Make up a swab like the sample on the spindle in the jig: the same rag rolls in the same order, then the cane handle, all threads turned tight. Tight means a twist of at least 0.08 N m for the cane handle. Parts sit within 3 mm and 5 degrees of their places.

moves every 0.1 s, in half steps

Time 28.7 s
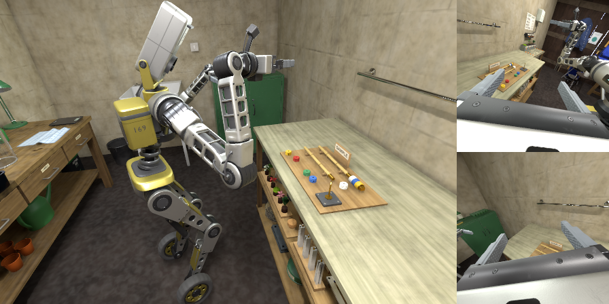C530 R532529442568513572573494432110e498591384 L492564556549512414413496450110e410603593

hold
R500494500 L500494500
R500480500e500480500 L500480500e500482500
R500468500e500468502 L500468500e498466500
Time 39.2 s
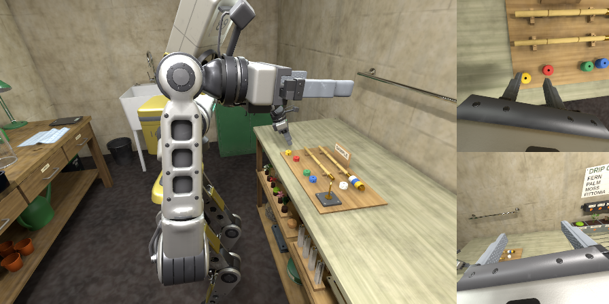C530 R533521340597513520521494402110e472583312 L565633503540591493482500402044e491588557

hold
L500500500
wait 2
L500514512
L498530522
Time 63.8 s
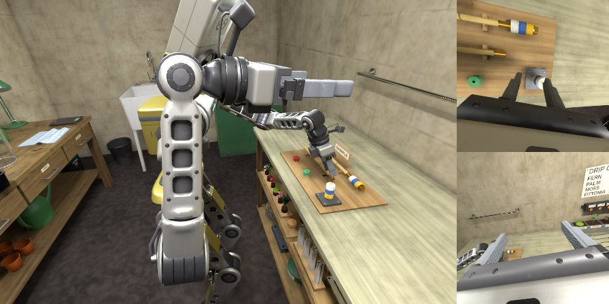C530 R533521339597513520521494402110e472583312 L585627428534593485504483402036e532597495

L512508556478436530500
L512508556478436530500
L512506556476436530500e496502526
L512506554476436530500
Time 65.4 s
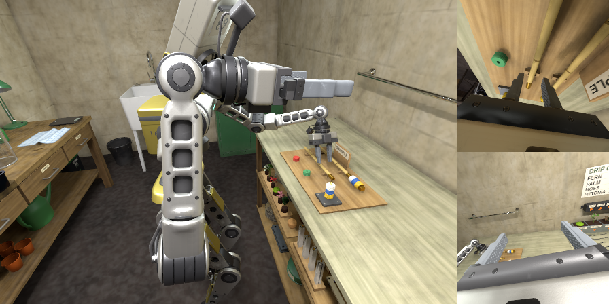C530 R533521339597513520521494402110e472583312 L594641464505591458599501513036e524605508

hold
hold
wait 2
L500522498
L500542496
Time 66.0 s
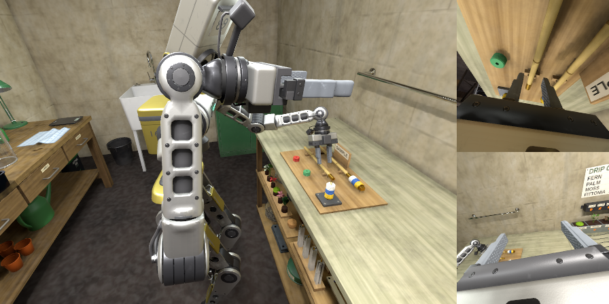C530 R533521339597513520521494402110e472583312 L594642464505591458599500512036e523606508

L500546496
L500534498
L500520500
hold
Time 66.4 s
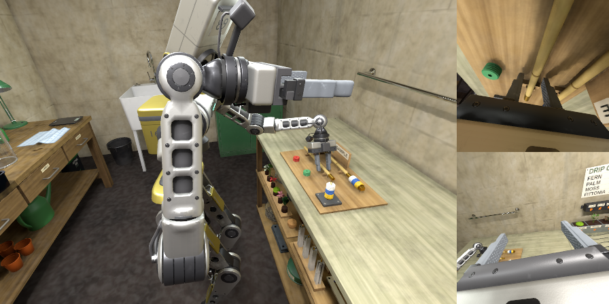C530 R533521339597513520521494402110e472583312 L594650463505591458599501512036e522607507

hold
hold
L500500500500500500464
hold
hold
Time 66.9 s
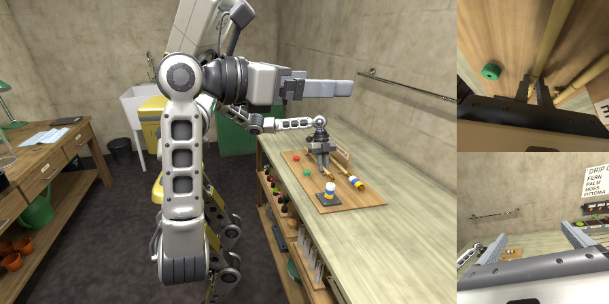C530 R533521339597513520521494402110e472583312 L594650463505591458599500512013e522607507

hold
hold
hold
L498478498502502496500e498504498
L498452492502506492500
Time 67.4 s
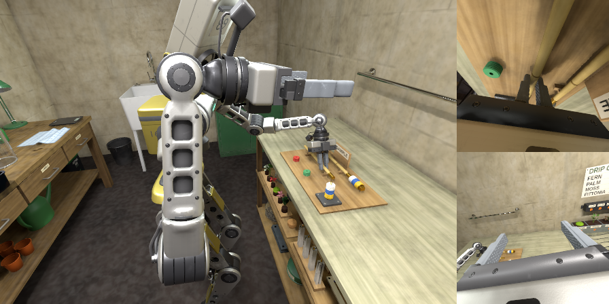C530 R533521340597513520521494402110e472583312 L593647463506591458599498511013e522608507

L496430476504518482500
L494422466508528474500
L494438466510536466500
L498460472510542460500
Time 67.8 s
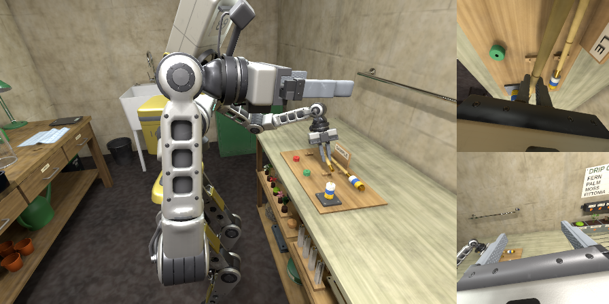C530 R533521339597513520521494402110e472583312 L592633456517591462596476488013e523607508

L500476476510544458500
L500480478510546456500
L498478474510548454500
L498476472510548454500
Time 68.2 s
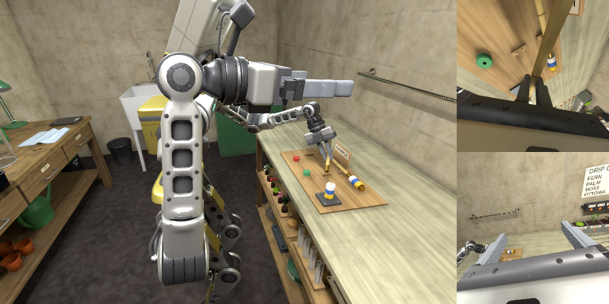C530 R533521339597513520521494402110e472583312 L592628450534585460573449453013e521608512

L498476470512546454500
L496476470512546454500
L496474468510546454500
L496474468510546454500
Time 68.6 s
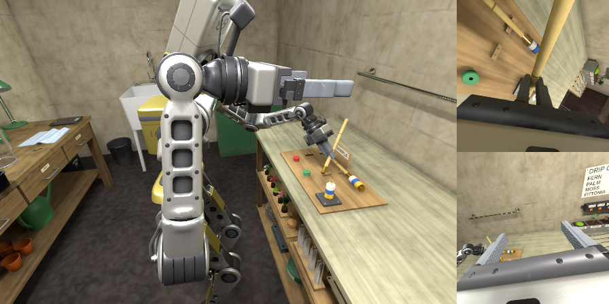C530 R533521339597513520521494402110e472583312 L592622444546575452531436429013e519608516

L494474468510548454500
L494476468512548454500
L494476468512546454500
L494474468510546454500
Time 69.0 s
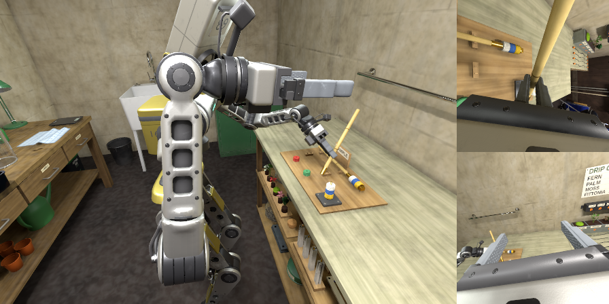C530 R533521339597513520521494402110e472583312 L590617436551562441481441421013e518607520

L492474468510548454500
L490474468512548454500
L490474468512546454500
L490476468510546454500
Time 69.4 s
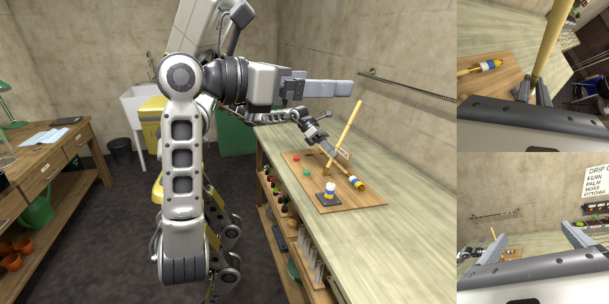C530 R533521339597513520521494402110e472583312 L588611429547550428437462432013e519604523

L490480472510548454500
L490484476512546456500
L490488474510538462500
L490492468508530470500
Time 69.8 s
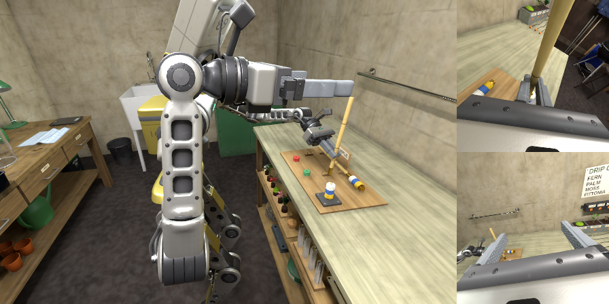C530 R533521340597513520521494402110e472583312 L586608423537543418411491455013e521600524

L490498464506522478500
L488504466504514486500
L492504480
L498502494500502498500
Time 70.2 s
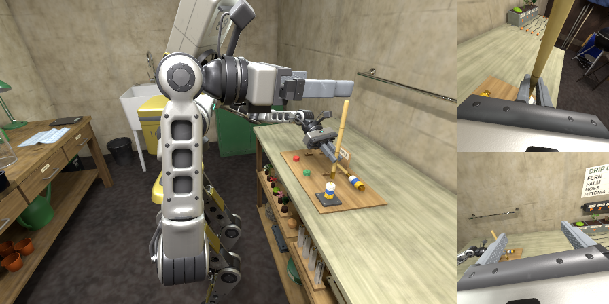C530 R533521339597513520521494402110e472583312 L584608417534542416407500463013e523600520

hold
hold
hold
R510512520496496500460
R520528544488492502460
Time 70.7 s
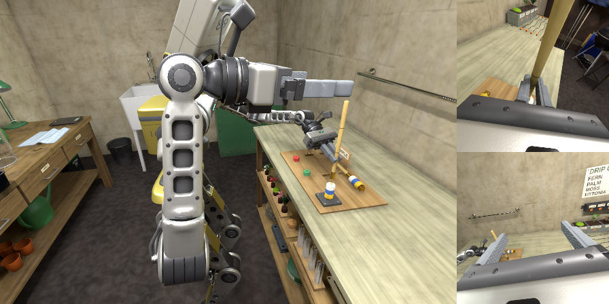C530 R534522341597513521522493403108e472584312 L584608417533542416407500463013e523600520

R530542564478484502460 L500500500
R536552578470476502460
R538556586460466500468
R538556588450458498500
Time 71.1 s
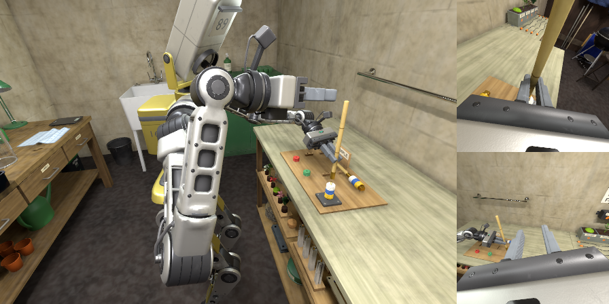C530 R541532357592521534539472412036e472586313 L584608417533542416407500463013e523600520

R534554582446456496500
R528548574446454492500
R524544566448452490500
R524540562448452488500
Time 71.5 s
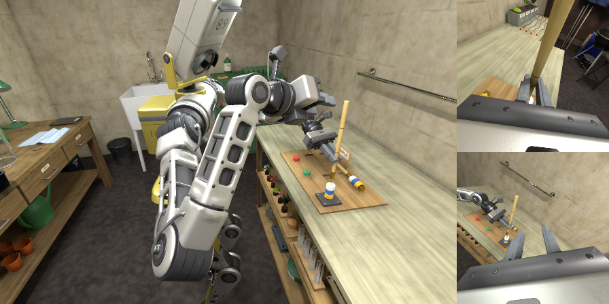C530 R548543374578534552561440448036e472579311 L584608417533542416407500463013e523600520

R522536554450454486500e518450490
R518534548452456486500e552480506
R518534546450454484500
R518534546450454482500
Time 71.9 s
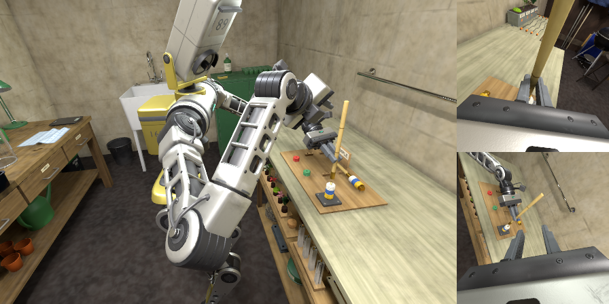C530 R552551386562548561563422497036e482573312 L584608417533542416407500463013e523600520

R518534544450454482500
R518532542450454484500
R516530538450454484500
R514530536450454482500
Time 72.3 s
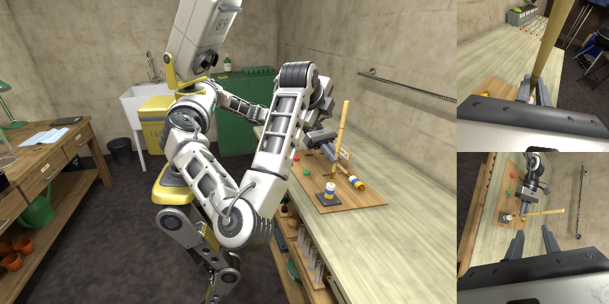C530 R556559395548565559545424547036e500574320 L584608417533542416407500463013e523600520

R514530534450454482500
R516530534450454484500
R516530532450454486500
R516528530448454486500
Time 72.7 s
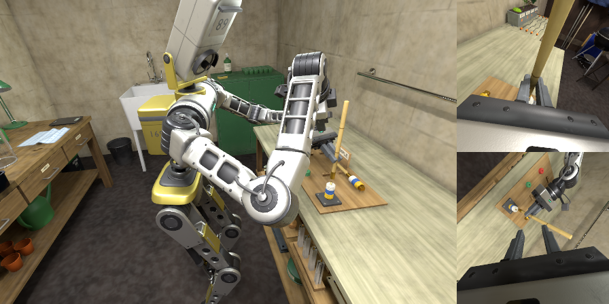C530 R559566402538580547513445583036e513570329 L584608417533542416407500463013e523600520

R516526530448456488500e548462546
R516526530448458490500e538444538
R516524524452462492500e528438532 Le500502500
R512518518458466494500e522444532
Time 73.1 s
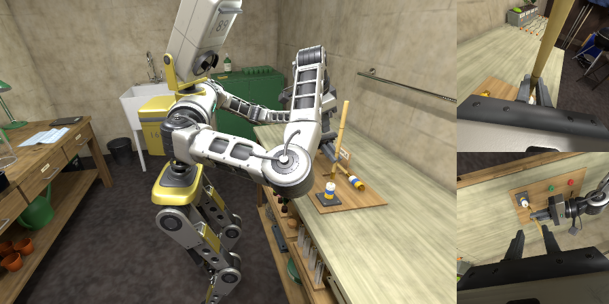C530 R563571408533591524480482596036e522559338 L584608417533542416407500463013e524600520

R510514514468474496500e516458526
R508510512478482496500e512472522
R504506506488490498500
hold
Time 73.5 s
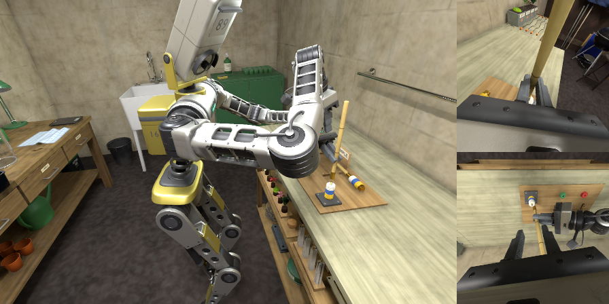C530 R565574411532594512465500594036e524552343 L584609417533542416407500463013e523600520

hold
hold
hold
L498500496
L494502490
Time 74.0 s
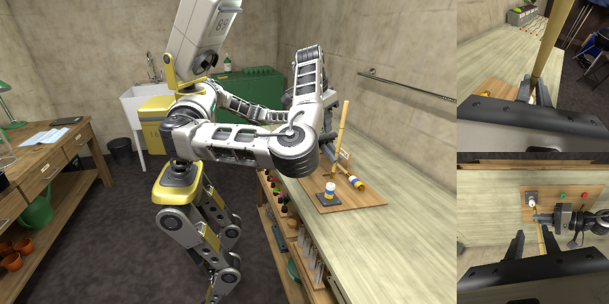C530 R565574411532594512465500594036e524552343 L584608417533542416407500463013e523600520

L492504488
L494504490
L498504494
L498504498
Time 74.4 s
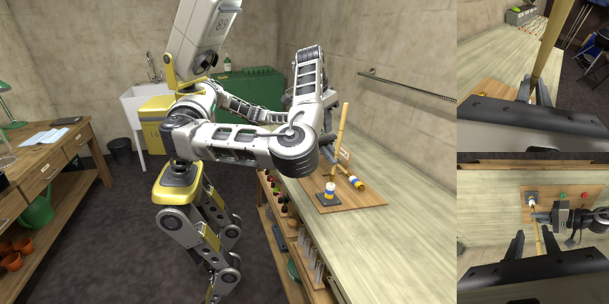C530 R565574411532594512465500594036e524552343 L583610415533542416407500463013e523601519

L500506500
L500506500
L500508500
L500508500
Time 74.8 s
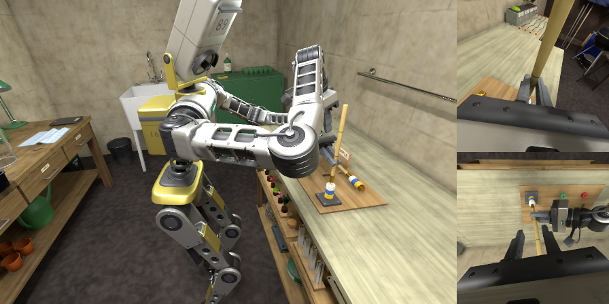C530 R565574411532594512465500594036e524552343 L583611415533542416407500463013e523602519

L500506500
hold
hold
hold
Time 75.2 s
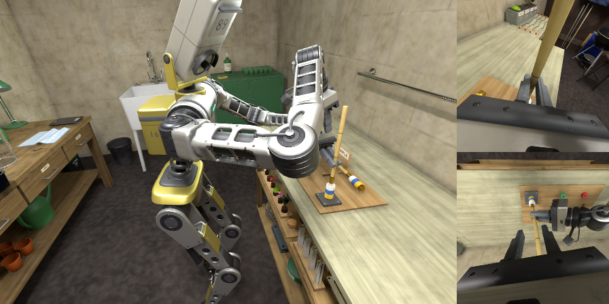C530 R565574411532594512465500594036e524552343 L583612415533542416407500463013e523602519

R514502506498500508500e506482514 L500502500
R530502512494500516500e514472530 L500504500
R546500518490500524500e522466552 L500506500
R552502520490498528500e526460570 L500504500
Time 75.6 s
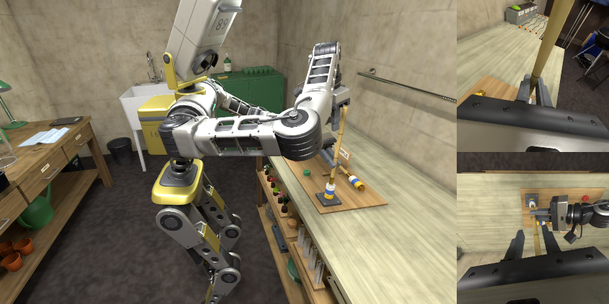C530 R572574414518598507465500594036e527547350 L583612415533542416407500463013e523602519

R552502518490498526500e524466576 L500502500
R544500516490500522500e520470576
R534500514492500518500e512474566
R524500508496500514500e508484550
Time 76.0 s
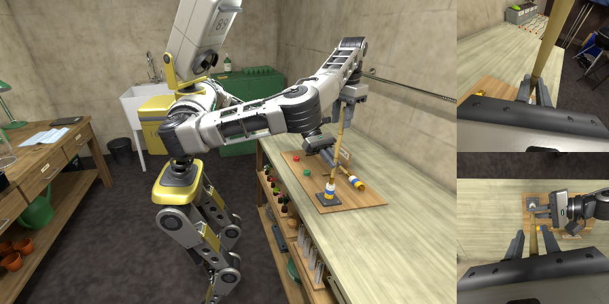C530 R581574417502600501465500594036e532540366 L583612415533542416407500463013e523602519

R514500504498500506500 L500502500
hold
hold
hold
hold
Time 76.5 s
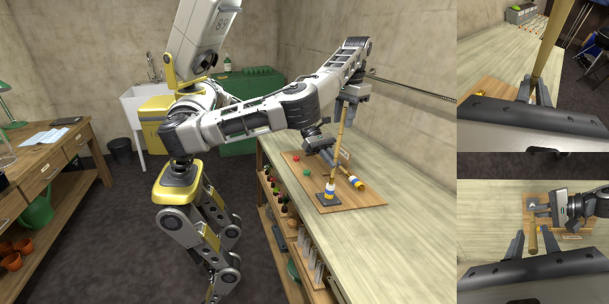C530 R582574417500600500465500594036e532540369 L583612415533542416407500463013e523602519

R500500500500500500464
hold
hold
hold
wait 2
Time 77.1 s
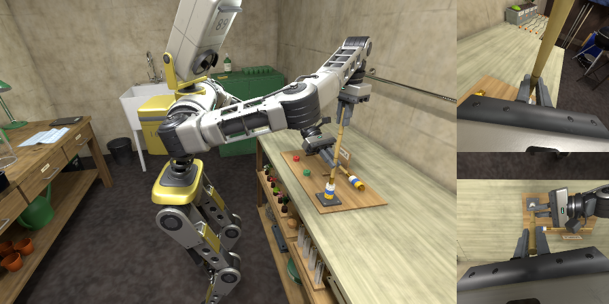C530 R582574417500600500465500594013e532540369 L583612415534542416407500463013e523602519

R502500500 L500502500500500500527
R502500500500502500500 L500500504
R500500500500514500500 L494490518
R500500500500532500500 L486480536
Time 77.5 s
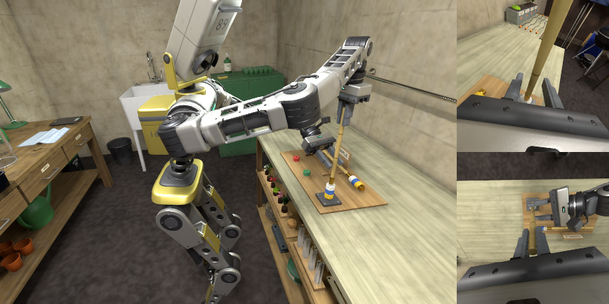C530 R582574417500600500469500595013e532540369 L582612417534542416407500463040e522602520

R500500500500566500500 L478474552
R500500500500598500500 L476470560
R500500500500610500500 L476468560
R500500500500614500500 L478472554
